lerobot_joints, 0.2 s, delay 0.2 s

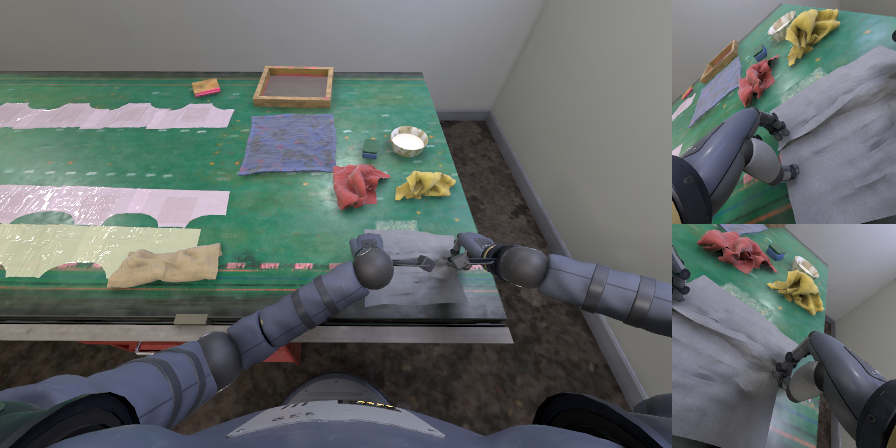R joints 35 72 -74 117 17 -43 76, 444 -300 873, 2 9 -100, 100 -1 2, 0, tips 13 41 120, 24 43 123, 6 55 122, -10 43 56, -22 42 51. L joints 21 -1 -60 95 -14 -84 62, 444 -94 868, 2 -7 -100, -100 0 -2, 46, tips 14 -16 125, 23 -77 125, 6 -77 125, -10 -40 66, -21 -39 59. Torso joints 799. Base. Head 0 55. Camera 122 0 1500, 57 0 -82, 0 -100 0
{"right_j1.pos": 34.9, "right_j2.pos": 71.7, "right_j3.pos": -74.4, "right_j4.pos": 116.6, "right_j5.pos": 17.3, "right_j6.pos": -42.7, "right_j7.pos": 76.4, "right_grip.pos": 0, "right_thumb_x.pos": 13.0, "right_thumb_y.pos": 41.2, "right_thumb_z.pos": 120.4, "right_index_x.pos": 23.6, "right_index_y.pos": 42.8, "right_index_z.pos": 123.0, "right_middle_x.pos": 5.7, "right_middle_y.pos": 54.9, "right_middle_z.pos": 122.5, "right_ring_x.pos": -10.1, "right_ring_y.pos": 42.8, "right_ring_z.pos": 55.6, "right_little_x.pos": -22.0, "right_little_y.pos": 42.0, "right_little_z.pos": 50.7, "left_j1.pos": 20.5, "left_j2.pos": -0.6, "left_j3.pos": -60.3, "left_j4.pos": 95.2, "left_j5.pos": -14.1, "left_j6.pos": -83.9, "left_j7.pos": 62.2, "left_grip.pos": 48, "left_thumb_x.pos": 14.5, "left_thumb_y.pos": -16.0, "left_thumb_z.pos": 124.8, "left_index_x.pos": 23.3, "left_index_y.pos": -77.5, "left_index_z.pos": 125.4, "left_middle_x.pos": 6.1, "left_middle_y.pos": -77.4, "left_middle_z.pos": 125.4, "left_ring_x.pos": -9.6, "left_ring_y.pos": -39.9, "left_ring_z.pos": 65.7, "left_little_x.pos": -20.9, "left_little_y.pos": -38.5, "left_little_z.pos": 59.2, "t1.pos": 799.5, "forward.pos": 0.0, "left.pos": 0.0, "turn_left.pos": 0.0, "pan.pos": 0.0, "tilt.pos": 55.0}

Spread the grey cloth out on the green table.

{"right_j1.pos": 34.9, "right_j2.pos": 71.7, "right_j3.pos": -74.4, "right_j4.pos": 116.5, "right_j5.pos": 17.4, "right_j6.pos": -42.7, "right_j7.pos": 76.3, "right_grip.pos": 0, "right_thumb_x.pos": 16.3, "right_thumb_y.pos": 48.9, "right_thumb_z.pos": 117.5, "right_index_x.pos": 19.9, "right_index_y.pos": 37.3, "right_index_z.pos": 120.7, "right_middle_x.pos": 6.0, "right_middle_y.pos": 53.1, "right_middle_z.pos": 121.4, "right_ring_x.pos": -10.6, "right_ring_y.pos": 42.4, "right_ring_z.pos": 55.9, "right_little_x.pos": -21.4, "right_little_y.pos": 41.5, "right_little_z.pos": 51.0, "left_j1.pos": 20.4, "left_j2.pos": -0.6, "left_j3.pos": -60.4, "left_j4.pos": 94.5, "left_j5.pos": -14.3, "left_j6.pos": -83.3, "left_j7.pos": 62.4, "left_grip.pos": 48, "left_thumb_x.pos": 14.7, "left_thumb_y.pos": -16.1, "left_thumb_z.pos": 124.8, "left_index_x.pos": 23.3, "left_index_y.pos": -77.5, "left_index_z.pos": 125.4, "left_middle_x.pos": 6.1, "left_middle_y.pos": -77.7, "left_middle_z.pos": 125.4, "left_ring_x.pos": -9.7, "left_ring_y.pos": -39.9, "left_ring_z.pos": 65.9, "left_little_x.pos": -20.6, "left_little_y.pos": -38.6, "left_little_z.pos": 59.2, "t1.pos": 799.5, "forward.pos": 0.0, "left.pos": 0.0, "turn_left.pos": 0.0, "pan.pos": 0.0, "tilt.pos": 55.0}
